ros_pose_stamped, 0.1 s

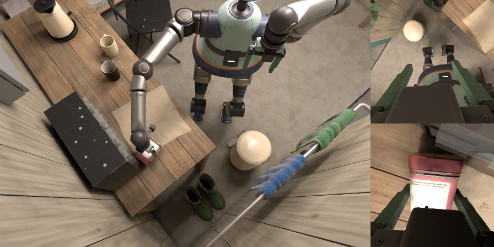R 579 -367 49, 0 2 -100, -50 -86 -2, 80. L 343 57 501, 0 0 -100, 0 -100 0, 80. Camera 813 -138 1224, -32 -5 -95, -10 99 -2
right_pose: {position: {x: 0.5785, y: -0.3674, z: 0.0491}, orientation: {x: -0.965, y: 0.261, z: 0.000, w: 0.010}}
right_gripper: {position: 0.0798}
left_pose: {position: {x: 0.3430, y: 0.0571, z: 0.5010}, orientation: {x: 1.000, y: 0.000, z: 0.000, w: 0.000}}
left_gripper: {position: 0.0800}

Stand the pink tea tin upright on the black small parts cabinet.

right_pose: {position: {x: 0.5793, y: -0.3678, z: 0.0330}, orientation: {x: -0.965, y: 0.261, z: -0.001, w: 0.010}}
left_pose: {position: {x: 0.3429, y: 0.0570, z: 0.5010}, orientation: {x: 1.000, y: 0.000, z: 0.000, w: 0.000}}
